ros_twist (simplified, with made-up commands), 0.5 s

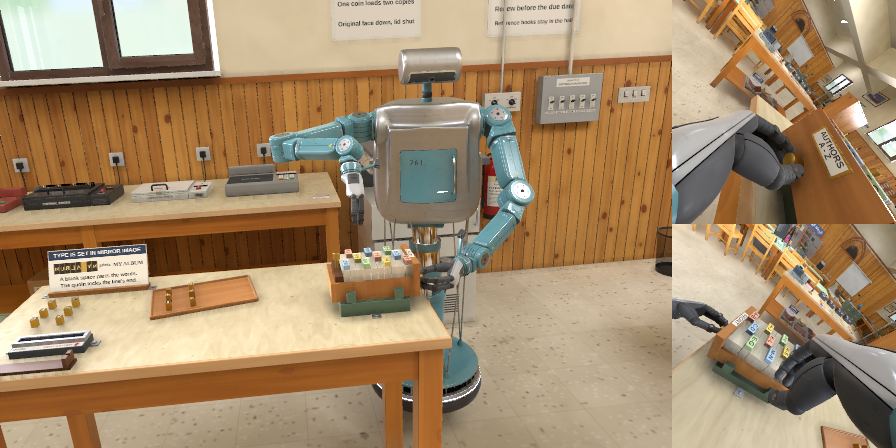R 473 -235 203, 0 2 -100, 100 5 1, 18, tips 15 30 124, 21 63 126, 4 63 125. L 580 -58 57, 18 -98 0, -96 -17 24, 16, tips 21 -30 124, 24 -62 126, 6 -59 125. Base. Camera 1893 -160 631, -95 -10 -30, -9 100 -5

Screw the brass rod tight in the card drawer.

right_twist: {linear: {x: 0.000, y: 0.000, z: 0.000}, angular: {x: 0.00, y: 0.00, z: 0.00}}
right_gripper: {position: 0.018}
right_thumb: {thumb_x: 0.000, thumb_y: 0.000, thumb_z: 0.000}
right_index: {index_x: 0.000, index_y: 0.000, index_z: 0.000}
right_middle: {middle_x: 0.000, middle_y: 0.000, middle_z: 0.000}
left_twist: {linear: {x: 0.001, y: 0.000, z: -0.002}, angular: {x: -0.22, y: 1.21, z: 0.01}}
left_gripper: {position: 0.031}
left_thumb: {thumb_x: -0.007, thumb_y: 0.014, thumb_z: 0.001}
left_index: {index_x: 0.000, index_y: -0.014, index_z: 0.000}
left_middle: {middle_x: 0.000, middle_y: -0.019, middle_z: 0.000}
cmd_vel: {linear: {x: 0.000, y: 0.000}, angular: {z: 0.000}}
